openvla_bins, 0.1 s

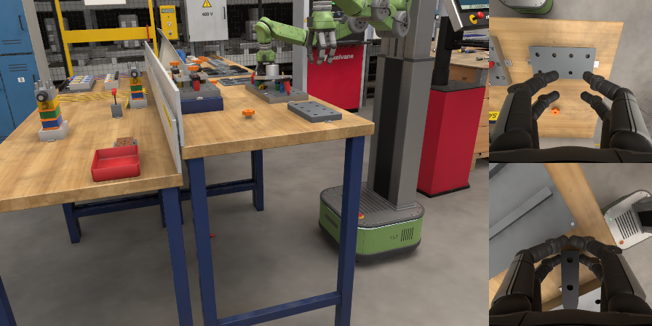R 115 -432 1948, 8 85 53, 97 6 -24, 0, tips 18 -10 143, 18 6 141, -18 20 146, -18 -21 146. L 251 -342 1262, 4 93 37, 28 34 -90, 36, tips 19 26 147, 18 -26 147, -18 -26 146, -18 26 146. Base. Camera 1225, -4 -93 -37

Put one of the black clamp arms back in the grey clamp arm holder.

128 121 126 130 128 127 0 128 128 128 128 128 128 128 128 128 128 128 128 128 128 128 128 128 128 73 128 128 128 128 128 128 128 128 128 128 128 128 128 128 128
